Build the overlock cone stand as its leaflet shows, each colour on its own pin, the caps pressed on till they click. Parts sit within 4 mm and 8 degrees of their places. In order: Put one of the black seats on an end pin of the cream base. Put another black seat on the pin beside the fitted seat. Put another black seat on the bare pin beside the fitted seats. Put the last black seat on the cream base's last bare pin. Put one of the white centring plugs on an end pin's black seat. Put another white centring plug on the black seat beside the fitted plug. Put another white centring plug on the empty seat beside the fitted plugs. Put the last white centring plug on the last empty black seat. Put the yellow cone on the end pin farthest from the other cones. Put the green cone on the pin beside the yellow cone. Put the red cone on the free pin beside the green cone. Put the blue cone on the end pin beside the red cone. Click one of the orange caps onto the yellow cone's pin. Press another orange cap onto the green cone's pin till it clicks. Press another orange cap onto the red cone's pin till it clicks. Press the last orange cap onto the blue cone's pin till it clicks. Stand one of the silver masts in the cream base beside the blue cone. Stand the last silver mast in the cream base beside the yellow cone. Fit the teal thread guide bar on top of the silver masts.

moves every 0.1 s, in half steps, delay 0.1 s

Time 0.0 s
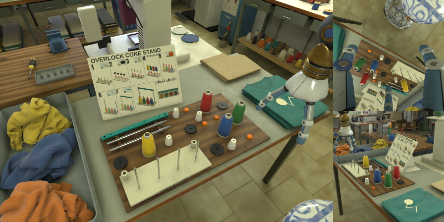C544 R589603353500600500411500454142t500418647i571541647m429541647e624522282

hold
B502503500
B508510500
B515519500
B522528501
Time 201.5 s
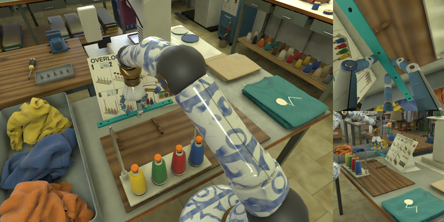C544 R472642401499600501446500416042t500464647i514508649m468516647e510551335

R537418439
R535418439
R535418439
R537416439
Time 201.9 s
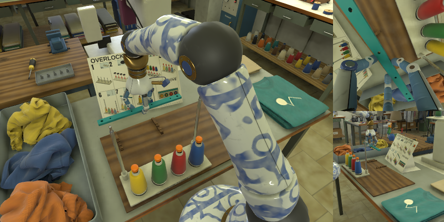C544 R480625389499600501446500416042t500464647i514508649m468516647e520537322

R537418439
R535418439
R535416439
R535418439
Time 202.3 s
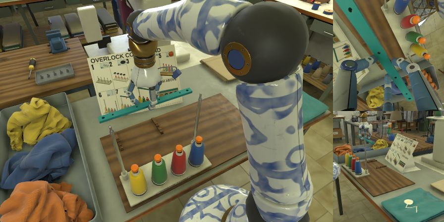C544 R488608376499600501446500416042t500464647i514508649m468516647e533527310

R535426441
R526462454
R517498468
R509510483
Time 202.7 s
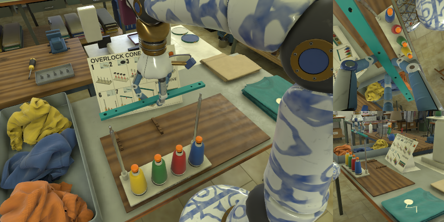C544 R495594364499600501446500416042t500464647i514508649m468516647e545523300

hold
hold
hold
R500506502498498498500
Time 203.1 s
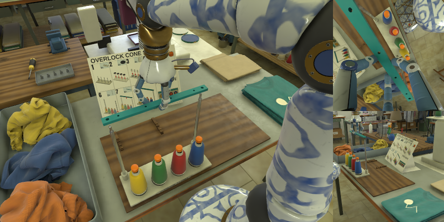C544 R496595362500600500446500416042t500464647i514508649m468516647e546522299

R502510502498496498500
R502510502498496500500
R502508500
R500508500
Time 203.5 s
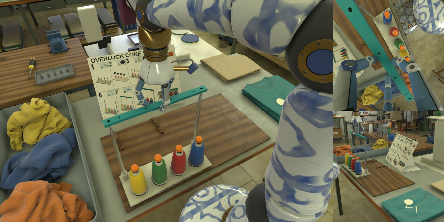C544 R496597362501600499448499415042t500464647i514508649m468516647e546523300

R498510500
R500512500
R500510498
R500506498
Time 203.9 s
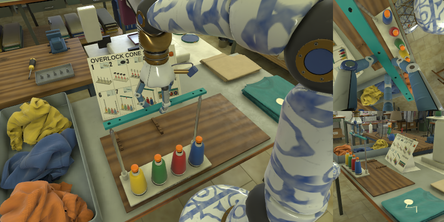C544 R496599362500600499448499415042t500464647i514508649m468516647e545523300

R500502500
hold
hold
R500510500
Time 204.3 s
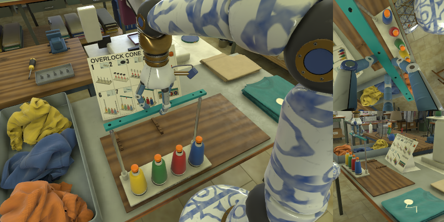C544 R496600362500600499448499415042t500464647i514508649m468516647e545523300

R500520500
R500522500
R500516500
R500508498
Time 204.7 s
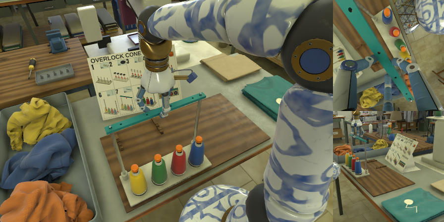C544 R496604362500600498448499415042t500464647i514508649m468516647e544523300

R500502500
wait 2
Ri495497498m502501500
Ri498499499m501500500
Rt500499500i501500500m499500500
Rt500498500i501501500m499501500
Rt500497500i501501500m498502500
Rt500497500i502501499m497502500
Rt500495500i505503499m495504500
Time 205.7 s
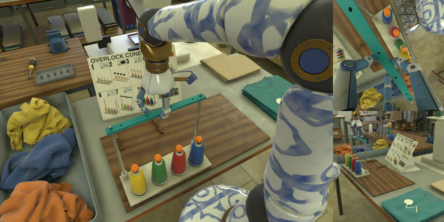C544 R496605362500600499448499415045t500463647i515509650m467517647e544523300

Rt500490500i512507498m491506500
Ri516509498m493506500
Rt500495500i517510498m497503500
Rt500501500i513507499m501501500
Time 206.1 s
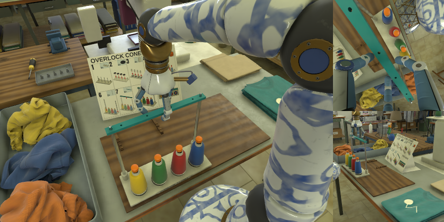C544 R496605362500600499448499415065t500454647i525514648m460522647e544523300

Rt500503500m503499500
Rt500504500i503502500m503498500
R500496500
R500488500m502499500
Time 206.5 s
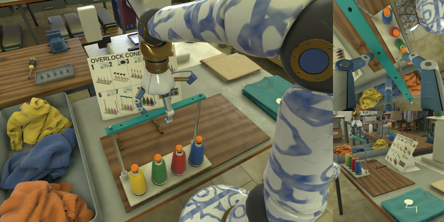C544 R496605362500600499448499415072t500455647i537521647m461522647e544523300

R502468498
R503446494
R512438475
R522440454
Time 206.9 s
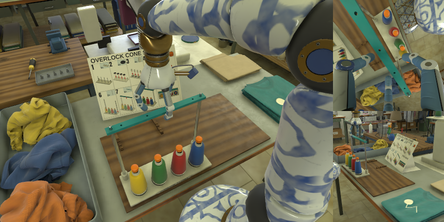C544 R497598361500600499448499415070t500456647i537522647m463521647e546523299

R531450437
R534460431
R535466433e563502465
R529474443
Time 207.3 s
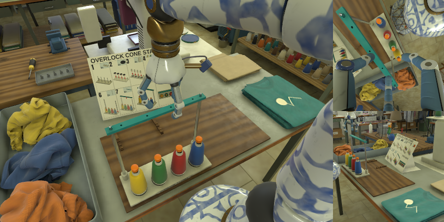C544 R503587350500600499448499415070t500456647i537522647m463521647e558521291

R517486468
hold
hold
R500500500
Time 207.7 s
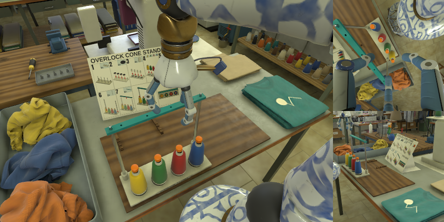C544 R507584342500600499448499415070t500456647i537522647m463521647e566522287

hold
hold
hold
hold
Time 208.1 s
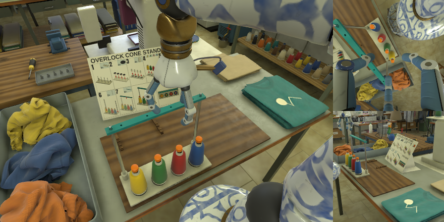C544 R507584342500600499448499415070t500456647i537522647m463521647e565522287

hold
hold
hold
hold
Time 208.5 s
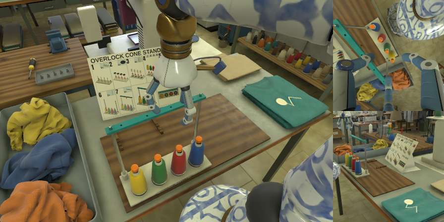C544 R507584342500600499448499415070t500456647i537522647m463521647e565522287

done
